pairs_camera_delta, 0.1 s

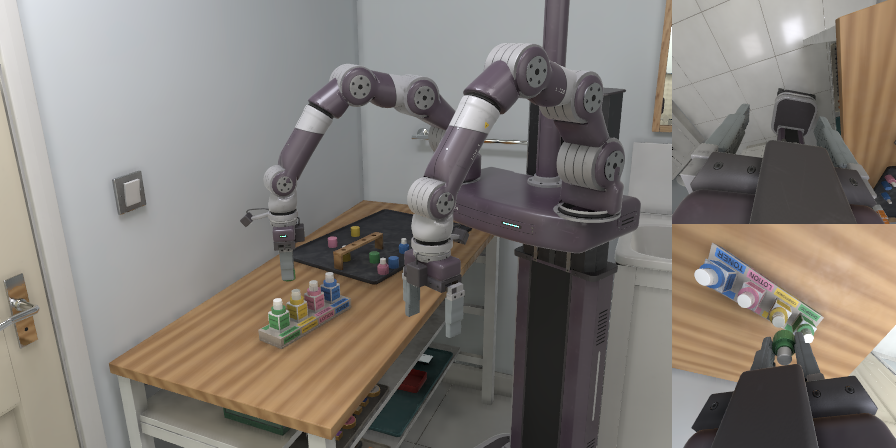R -115 113 1495, 5 94 33, 4 33 -94, 31. L 172 169 1120, 5 95 32, -58 -23 78, 94. Base. Camera 742, -5 -94 -32

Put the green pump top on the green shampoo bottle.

R: position x=-17 y=+16 z=-28 rotation rx=-0.6 ry=-5.3 rz=-1.2 grip=-10 | L: position x=+0 y=+0 z=+0
